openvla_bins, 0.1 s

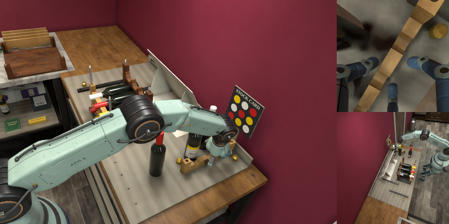R 203 196 1065, 2 56 83, 51 70 -49, 54, tips 0 -34 147, 30 18 146, -30 17 147. Base. Camera 868, 11 -75 -65

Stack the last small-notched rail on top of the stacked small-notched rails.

128 130 131 128 128 128 81 128 129 128 127 127 128 129 127 128 128 128 128
